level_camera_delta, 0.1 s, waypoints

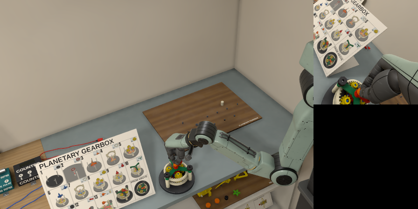R -7 1142 1002, -4 100 4, -78 -5 62, 0, tips 19 48 149, 22 63 151, 8 52 86, -13 49 77. Base. Camera 1271, -5 64 77, 100 8 0

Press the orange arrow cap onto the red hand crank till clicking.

R502520500500500498500t501507499i500494499m500500494r500502494 B500500500
